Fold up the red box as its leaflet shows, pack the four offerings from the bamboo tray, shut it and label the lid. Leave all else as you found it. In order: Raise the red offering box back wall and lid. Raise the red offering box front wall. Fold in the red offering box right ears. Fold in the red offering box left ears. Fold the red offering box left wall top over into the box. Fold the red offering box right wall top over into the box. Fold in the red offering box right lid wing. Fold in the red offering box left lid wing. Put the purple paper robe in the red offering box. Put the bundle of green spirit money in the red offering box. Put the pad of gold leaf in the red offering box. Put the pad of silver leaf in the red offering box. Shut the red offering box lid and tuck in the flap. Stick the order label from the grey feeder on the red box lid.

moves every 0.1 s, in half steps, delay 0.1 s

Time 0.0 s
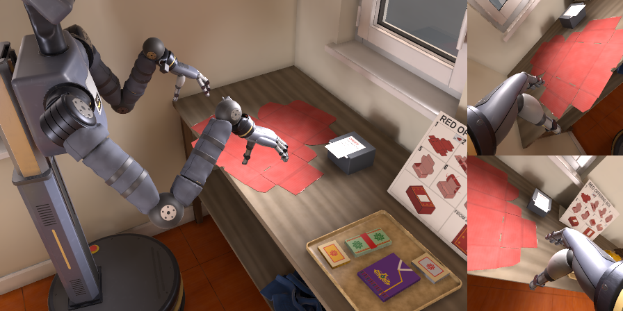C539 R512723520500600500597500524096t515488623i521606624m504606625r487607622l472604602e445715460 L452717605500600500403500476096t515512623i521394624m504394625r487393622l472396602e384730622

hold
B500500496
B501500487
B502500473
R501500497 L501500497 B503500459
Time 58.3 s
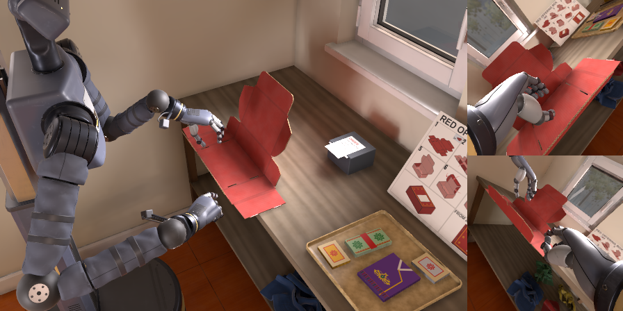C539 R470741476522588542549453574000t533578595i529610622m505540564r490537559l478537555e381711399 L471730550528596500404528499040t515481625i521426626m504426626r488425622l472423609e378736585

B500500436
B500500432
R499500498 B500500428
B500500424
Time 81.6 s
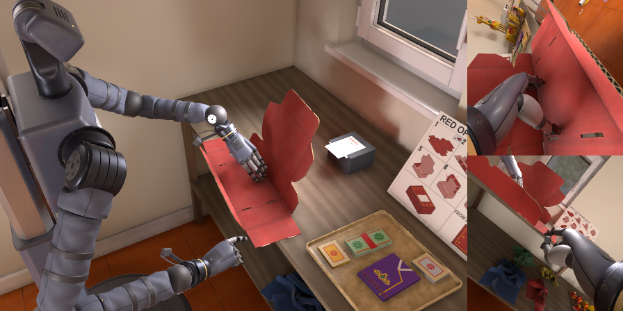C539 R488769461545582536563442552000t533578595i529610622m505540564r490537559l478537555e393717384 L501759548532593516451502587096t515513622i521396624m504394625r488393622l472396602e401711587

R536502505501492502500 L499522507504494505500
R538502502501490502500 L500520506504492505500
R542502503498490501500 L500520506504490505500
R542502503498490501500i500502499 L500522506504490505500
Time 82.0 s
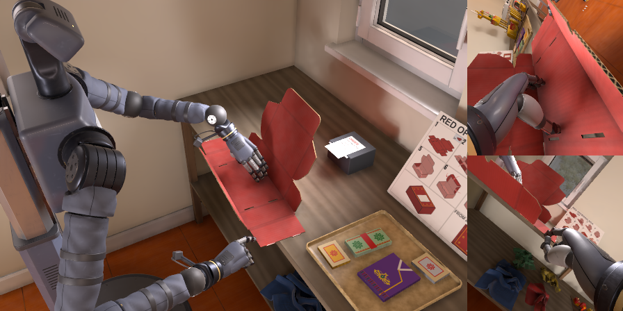C539 R496770461543582539560442555000t533578595i529609622m505540564r490537559l478537555e406717379 L501759549531594517447502585096t516511622i521397625m504394625r488393622l472396602e401712587

R540502503501490502500 L500522506502490506500
R535500501499490503500 L500522506502490506500
R507492497i499502499 L500524504504494505500
R479484496497494503500i499502499
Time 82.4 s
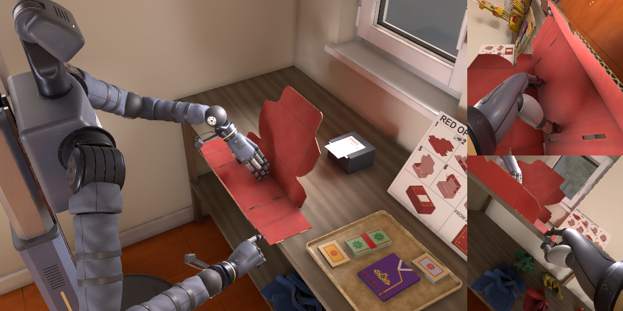C539 R503769462540582542556443560000t533578595i529609621m505540564r490537559l478537555e424712372 L502759549530594519441503581096t517511622i522399625m504394625r488393622l472396602e401712586

R470478499493486509500 L496526506
R481474506491478514500i500499500 L496528506
R486476508490474517500 Li501510502
R487474510488474518500e553458477 L496530506
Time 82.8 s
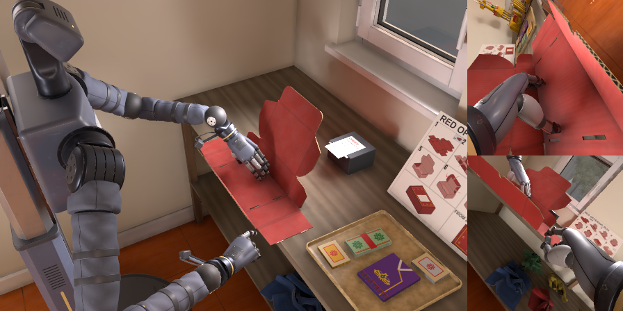C539 R497764462529586541552450569000t533578595i529610621m505540564r490537559l478537555e424707368 L502759549530594519441503581096t516510622i522399626m504394625r488393622l472396602e401713586

R487474512488474518500e552462484 Lt502498500
R488474513490474517500 L496532506i501509502
R490476513490474517500
R491476514488474518500 L496534506
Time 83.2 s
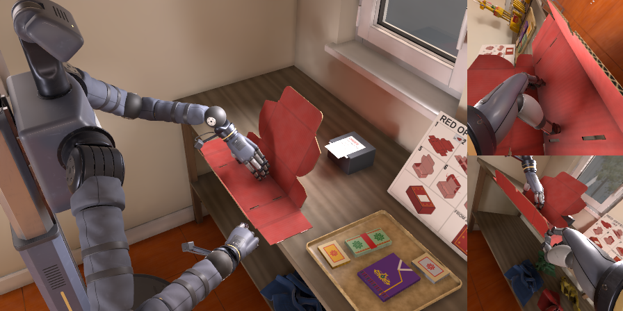C539 R492759464510592537543462582000t533578595i529609621m505540564r490537559l478537555e436698364 L502759549530593519441503581096t516511622i521399626m504394625r488393622l472396602e401713586

R491476514488474518500
R493478514490476517500 L499536507
R497488510494484511500 L499536507
hold
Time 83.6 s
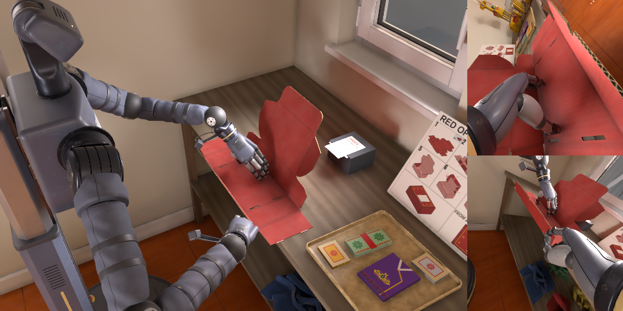C539 R489753466493595530531474591000t533578595i529609621m505540564r490537559l478537555e447692364 L502759549530593519441503581096t515511622i521400626m504394625r488393622l472396602e401713586

R505502502
R505502502
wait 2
R505504502
hold
R505504502
hold
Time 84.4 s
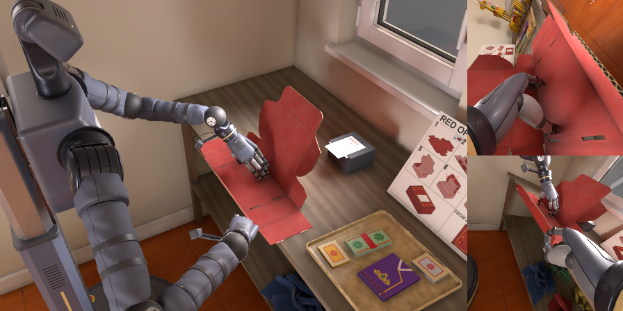C539 R489753466492595530530474592000t533578595i529609621m505540564r490537559l478537555e448693365 L502759549530593519441503581096t515511622i521400626m504394625r488393622l472396602e401713586

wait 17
Li503509502
hold
hold
hold
hold
hold
Li502509502
hold
hold
hold
hold
hold
R531512524
R557520546498496501500
R572514557496488501500
R572504557494478500500i500499501
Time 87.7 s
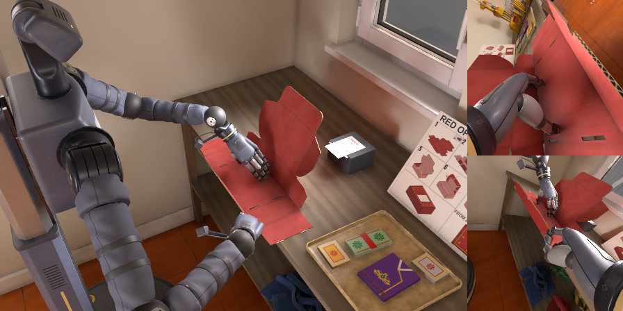C539 R494755470491595529529474592000t533578595i529609621m505540564r490537559l478537555e450700370 L502759549530593519441503581096t515511622i521400626m504394625r488393622l472396602e401713586

R560498564492472501500i500501500
R543496571491468499500i500501500
R524496570491466495500i500503499
R509496565491466493500i500503499
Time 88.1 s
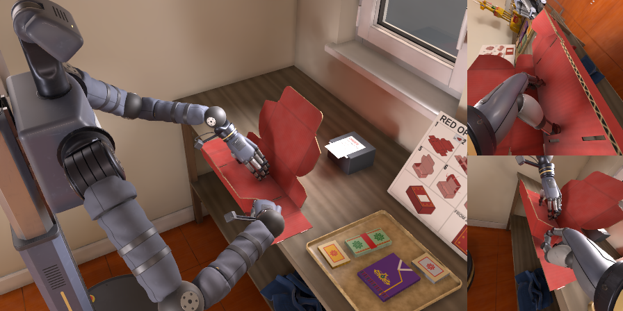C539 R506755483486597522510479597000t533578595i529608622m505540564r490537559l478537555e464709389 L502759549530593519441503581096t516511622i521400626m504394625r488393622l472396602e401713586

R493496559492468490500i500504499
R480498551494468490500
R461500537496468491500i501503499
R455502527499470492500i501502499
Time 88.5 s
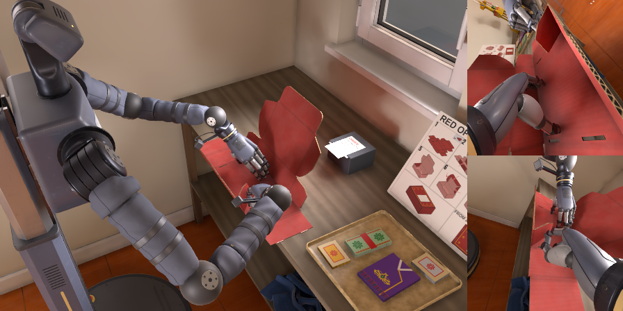C539 R504754495488598513484485598000t533578595i528610622m505540564r490537559l478537555e472711402 L502759549530593519441503581096t516511622i521400626m504394625r488393622l472396602e401713586

R471502514500480496500i501502499
R493496505
R506462504500500500500i501500500
R513430501500502500500i501499500
